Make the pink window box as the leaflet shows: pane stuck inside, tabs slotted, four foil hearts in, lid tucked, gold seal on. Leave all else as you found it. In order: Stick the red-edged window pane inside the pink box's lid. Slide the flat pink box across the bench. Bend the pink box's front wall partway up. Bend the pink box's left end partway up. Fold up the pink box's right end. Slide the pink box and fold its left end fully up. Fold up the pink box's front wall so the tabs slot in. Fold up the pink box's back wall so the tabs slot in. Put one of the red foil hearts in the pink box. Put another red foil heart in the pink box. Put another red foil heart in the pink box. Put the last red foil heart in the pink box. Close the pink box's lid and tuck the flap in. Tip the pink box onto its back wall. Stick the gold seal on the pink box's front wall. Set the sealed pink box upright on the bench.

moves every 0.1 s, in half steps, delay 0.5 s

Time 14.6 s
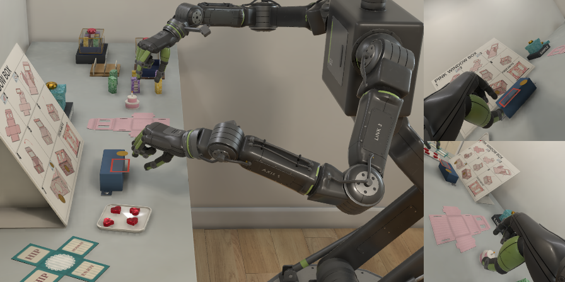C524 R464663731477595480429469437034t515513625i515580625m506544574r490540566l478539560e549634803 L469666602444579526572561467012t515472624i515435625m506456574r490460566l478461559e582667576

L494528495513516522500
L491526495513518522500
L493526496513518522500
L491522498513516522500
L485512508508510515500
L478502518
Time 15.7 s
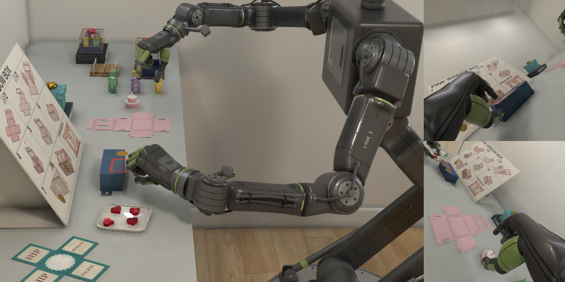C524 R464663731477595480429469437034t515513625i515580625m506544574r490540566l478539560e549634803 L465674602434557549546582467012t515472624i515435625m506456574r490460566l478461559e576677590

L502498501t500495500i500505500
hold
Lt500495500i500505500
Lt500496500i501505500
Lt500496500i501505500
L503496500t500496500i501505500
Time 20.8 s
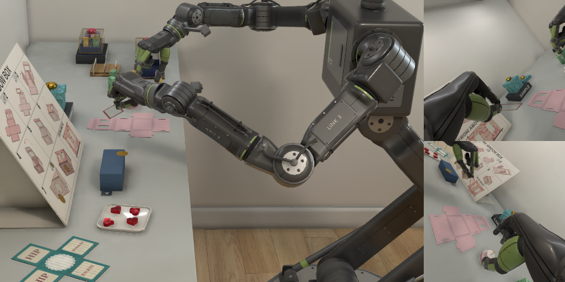C524 R464663731477595480429469437034t515513625i515580625m506544574r490540566l478539560e549634803 L448657663446573543557569455000t515461624i517450625m506455565r490458558l478459552e552668603

L487520569e484494555
L488518564e486494555
L494510540
hold
L503496497
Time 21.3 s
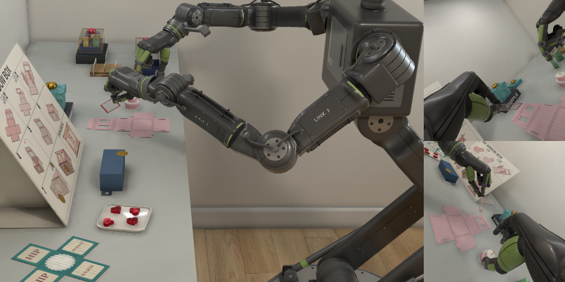C524 R464663731477595480429469437034t515513625i515580625m506544574r490540566l478539560e549634803 L443662685448574542559567454000t515461624i517450625m506455566r490458558l478460553e544666617

hold
hold
hold
R488502492495508490500
R475506486492516479500
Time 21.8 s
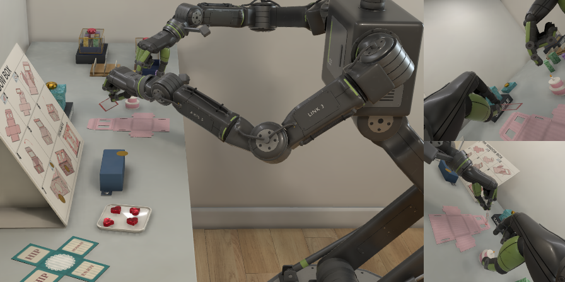C524 R464663731477595479429469437034t515513625i515580625m506544574r490540566l478539560e549634803 L441666696448574542559567454000t515461624i517450625m506455566r490458558l478460553e542665627

R471508482491518474500
R471508482490518472500 L498500499500498500500
R472508483488518474500 L485508505500494500500
R471508485490518475500 L475518513500490500500
R471508485491518476500 L482518508499492502500
R472510483490518475500 L496516502
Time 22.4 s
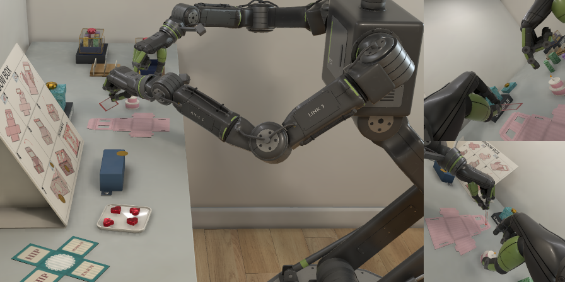C524 R461664730483596477423473442034t515513625i515580625m506544574r490540566l478539560e546634800 L441665696448574542559567454000t515461624i517450625m506455566r490458558l478460553e542665627

R471510482490518475500 L508516491
R470512479491518476500 L513518485
R473516476491518476500 L513520482
R478518473492516479500 L512520484
R484520470495508488500 L510520485
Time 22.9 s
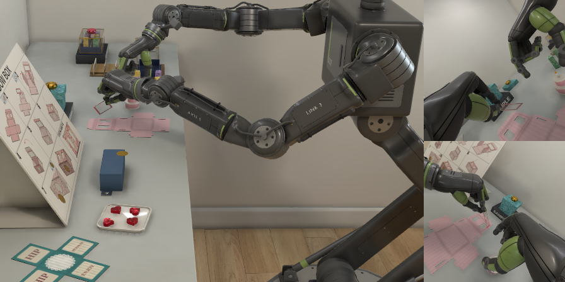C524 R453667725503595469410489458034t515513625i515580625m506544574r490540566l478539560e537635790 L436669698446575538561567457000t515461624i517450625m506455566r490458558l478460553e541665632

R489524467e485502466 L511522488
R493530459 L511524488
R496530456 L508520491
R498520469 L505512494
hold
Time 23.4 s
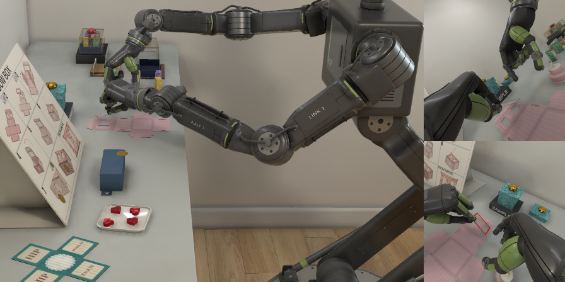C524 R446672719519589459404508474034t515513625i515580625m506544574r490540566l478539560e529634777 L438675694445574538561567457000t515461624i517450625m506455566r490458558l478460553e544668629

hold
hold
R504502501500502500500
R504508501
R504512501 L501498498
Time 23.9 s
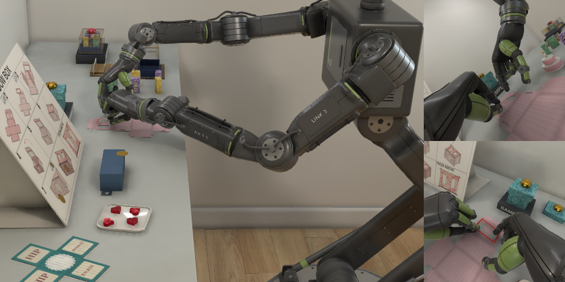C524 R444679710520588458404510474034t515513625i515580625m506544574r490540566l478539560e526636769 L440680692445574538561567457000t516463625i517450625m506455566r490458558l478460553e546670627

R503514500
R504514498
R503510497
Lt501493498i500501500m500501501r500500501l501500501
R504506498 Lm500501502
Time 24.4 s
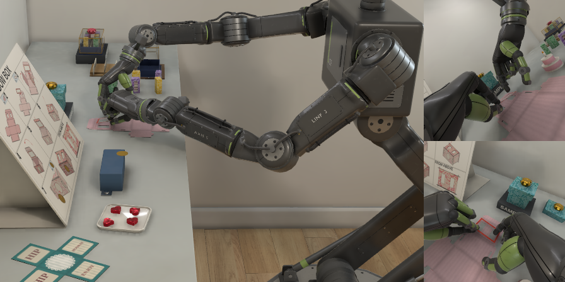C524 R444680710520589458404510475034t515513625i515580625m506544574r490540566l478539560e526637769 L440681692445574538561567457000t516463625i517450625m506455566r490458558l478460553e546670627

Lr500501501
R504506498i499501500 Lr500501501l500500501
Lt502490497
Lt502486495i501507497m500499499r499500499l500500499
Ri499502500 Lt502485495i501508497m500499498r499499498l500499498
